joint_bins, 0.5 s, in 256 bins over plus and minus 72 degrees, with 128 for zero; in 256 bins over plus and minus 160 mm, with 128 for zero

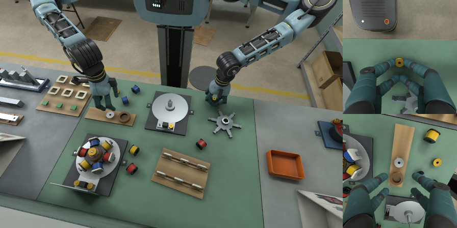R joints 93 39 -100 94 91 -81 -136, 501 -159 115, 0 0 -100, -98 -18 0, 48, tips 19 -32 131, 19 32 131, -19 32 131, -19 -32 131. L joints 97 70 -126 128 73 -65 -29, 346 259 15, 0 0 -100, 0 100 0, 14, tips 19 14 131, 19 -16 132, -19 -7 128, -19 6 128. Torso joints 686. Base. Camera 839 146 647, -52 -9 -85, -19 98 0

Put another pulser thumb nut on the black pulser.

128 128 128 128 128 128 128 111 128 128 128 128 128 128 128 128 128 128 128 128 132 95 145 109 153 120 101 1 128 128 128 128 128 128 128 128 128 128 128 128 128 128 128 128
